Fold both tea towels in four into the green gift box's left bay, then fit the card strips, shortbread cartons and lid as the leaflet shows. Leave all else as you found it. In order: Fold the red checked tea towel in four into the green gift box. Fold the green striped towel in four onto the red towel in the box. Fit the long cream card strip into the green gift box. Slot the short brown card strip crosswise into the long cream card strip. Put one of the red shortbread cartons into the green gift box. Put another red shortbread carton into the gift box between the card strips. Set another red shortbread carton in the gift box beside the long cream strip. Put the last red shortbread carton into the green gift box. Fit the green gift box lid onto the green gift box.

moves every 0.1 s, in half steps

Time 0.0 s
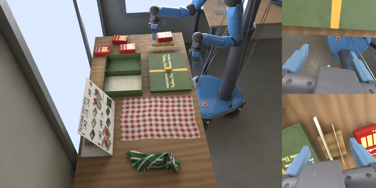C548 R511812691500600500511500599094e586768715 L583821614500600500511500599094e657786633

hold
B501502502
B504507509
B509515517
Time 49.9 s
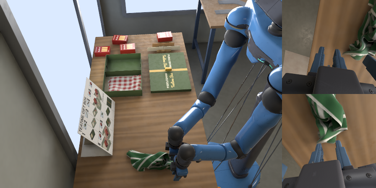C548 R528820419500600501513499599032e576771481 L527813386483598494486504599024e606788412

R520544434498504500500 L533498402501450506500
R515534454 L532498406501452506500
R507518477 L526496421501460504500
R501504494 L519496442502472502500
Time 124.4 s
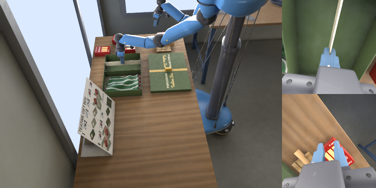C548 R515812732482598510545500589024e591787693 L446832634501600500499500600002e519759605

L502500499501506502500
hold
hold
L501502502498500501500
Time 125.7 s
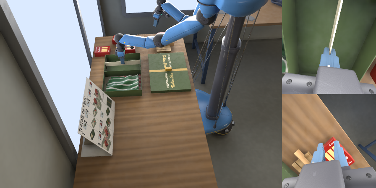C548 R516812732482598510545500589024e591787693 L446832634501600499498501600002e519759605

L499500498
hold
L500500500501500502500
L499500502501502502500
L500500500
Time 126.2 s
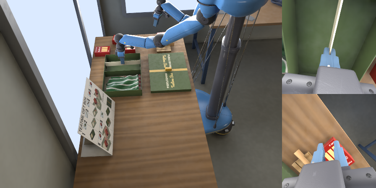C548 R516812732482598510545500589024e591787693 L446832634501600500498500600002e519759605

L499500498501504502500
hold
hold
L500502500498498501500
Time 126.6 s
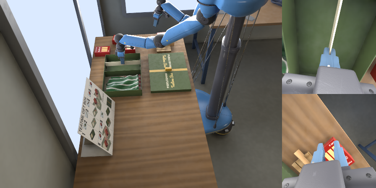C548 R516812732482598510545500589024e591787693 L446832634501600500499500600002e519760604

L499504502
L499502504501498502500
hold
hold
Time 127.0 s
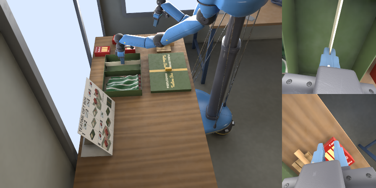C548 R515812732482598510545500589024e591787693 L446832634501600499498501600002e518759605

hold
L500500500
L499500502501498502500
L499500504
L499500504501498502500
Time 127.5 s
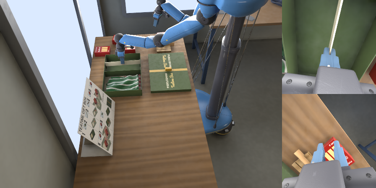C548 R515812732482598510545500589024e591787693 L446832634501600500497500600002e518759605

hold
L499500498
L501498498500502500500
L501498498500504500500
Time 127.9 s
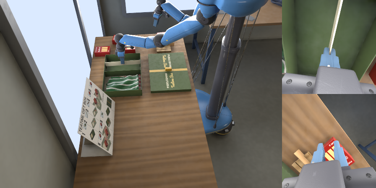C548 R515812732482598510545500589024e591787693 L446832634500600500498500600002e519759605

L501498502500504500500
hold
hold
L500500500
L499502498
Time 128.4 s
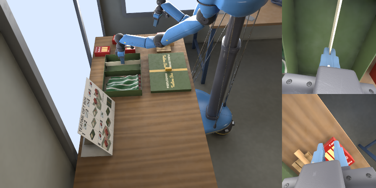C548 R515812732482598510545500589024e591787693 L446832634500600500499500600002e519759605

L499502498500500500500
hold
hold
L501500498
hold
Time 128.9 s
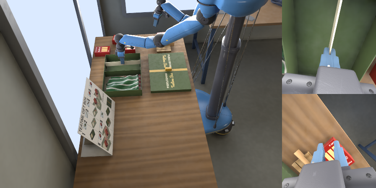C548 R515812732482598510545500589024e591787693 L446833634501600500498500600002e519759605

L501506498
L500518500
L500526500
L500528500
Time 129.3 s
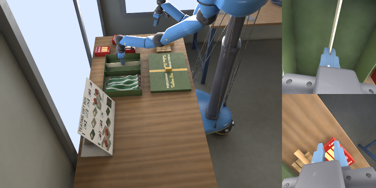C548 R516812732482598510545500589024e591787693 L446836634501600500498500600002e518758605

L499520498500500500516
L499508498
hold
hold
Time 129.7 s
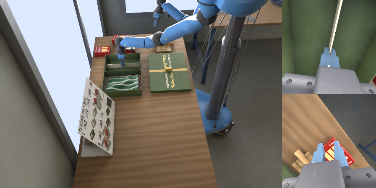C548 R516812732481598510545500589024e591787693 L446839634500600500498500600003e517757606

hold
hold
hold
hold
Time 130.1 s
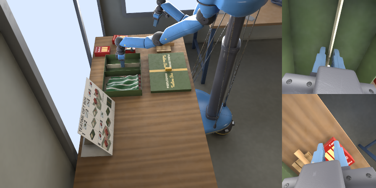C548 R515812732482598510545500589024e591787693 L446839634501600500498500600018e517756606

hold
L500474500
L500446500
L501424502
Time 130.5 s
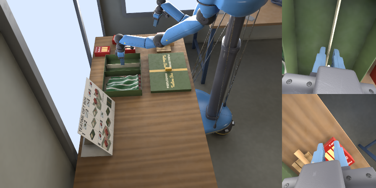C548 R515812732482598510545500589024e591787693 L446831634501600500498500600018e519759605

L507416504
L523420519
L545436536500500500505
L566462553
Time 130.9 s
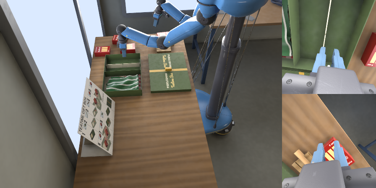C548 R515812732482598510545500589024e591787693 L453815640500600500498500600018e524764605

L583486565499500498508
L589498572
L589500572500500500503
L589500570
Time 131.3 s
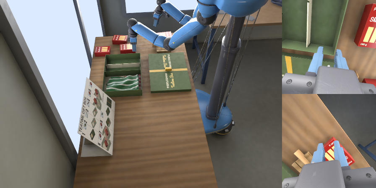C548 R515812732482598510545500589024e591787693 L472815655500600500498500600029e536771610

L589500570
L589500570499500498500
L589500570499500498503
L589500570
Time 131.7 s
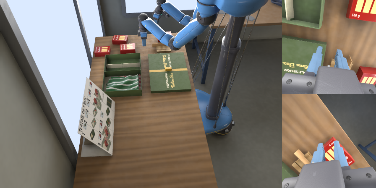C548 R515812732482598510545500589024e591787693 L492815671500600499498501600032e546774615

L589500570
L589500570
L589500570
L588500568
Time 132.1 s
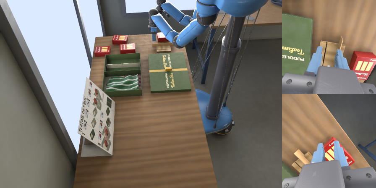C548 R515812732482598510545500589024e591787693 L512815686500600499498501600032e554775621

L585504565
L565522549
L539540529
L516548512
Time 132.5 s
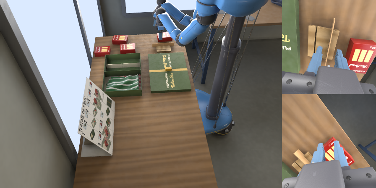C548 R516812732482598510545500589024e591787693 L525821695500600499498501600032e559774625

L503546503
L500528500
hold
hold
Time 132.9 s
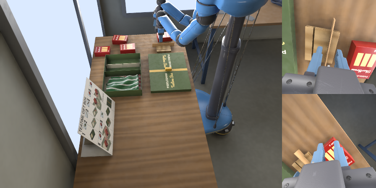C548 R515812732482598510545500589024e591787693 L525826696501600499498501600032e560775625

hold
hold
L500518500
L500536500501500502500
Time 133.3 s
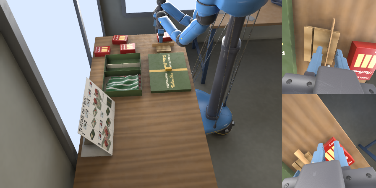C548 R516812732482598510545500589024e591787693 L525829696500600499498501600032e560775625

L500538500
L500532500
L500530500
L500528500
